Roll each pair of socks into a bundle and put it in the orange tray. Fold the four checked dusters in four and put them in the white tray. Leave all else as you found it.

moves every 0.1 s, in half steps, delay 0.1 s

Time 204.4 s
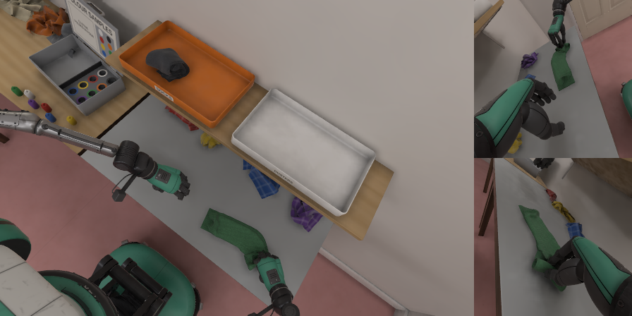C566 R547737254493597523472475593002t515535626i522553626m503553627r487548623l473549609e534656153 L471708308500600500404500528049t515485624i521421626m504421626r487420622l473418609e371628324

R496482512470494489500
R496482512472490488500
R494484516472488488500t506550472
R494488516472488488500
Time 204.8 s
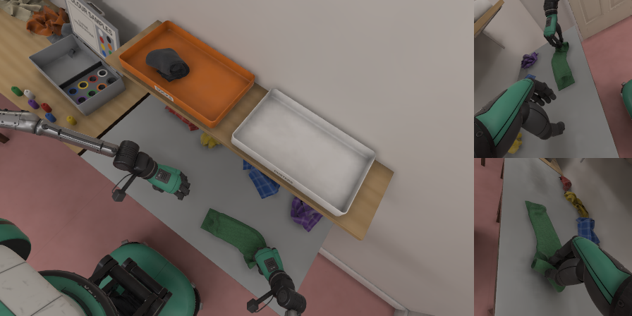C566 R546734256499600502466498594002t515536626i522553626m503552627r488547622l473549609e536659157 L471708308500600500404500528049t515485624i521421626m504421626r487420622l473418609e371628324

R493488517474488487500
R493488517475488488500
R493488517475488488500
R493490517475486486500t506549471
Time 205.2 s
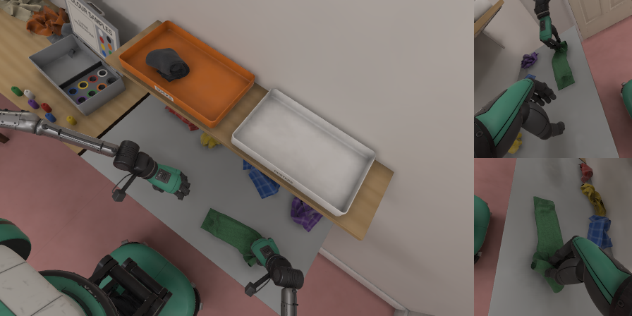C566 R545731259508598483458519589001t515537626i522553627m503552627r488547622l473549609e538666166 L471708308500600500404500528049t515485624i521421626m504421626r487420622l473418609e371628324

R488492518475486486500m503483491
R487496519478484486500
R486500522481480487500
R486500522482478485500i496471485
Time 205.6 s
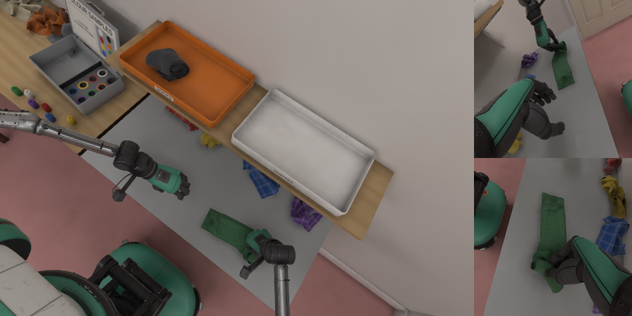C566 R544729261519593468453537580001t516537626i522553627m502552627r488547622l473549609e540670178 L471708308500600500404500528049t515485624i521421626m504421626r487420622l473418609e371628324

R486502522481480484500
R486502522481480484500
R483504521482480485500
R482506520485478486500
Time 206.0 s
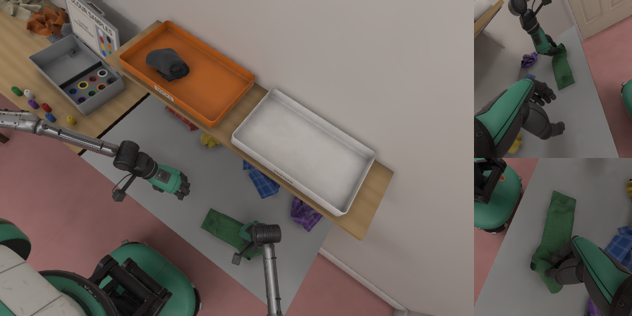C566 R541730267537584459446555564001t516537626i521553626m502551627r488547622l473549609e540673190 L471708308500600500404500528049t515485624i521421626m504421626r487420622l473418609e371628324

R481510518488474489500
R480514517490472490500
R481516515492472489500
R485514513494476492500
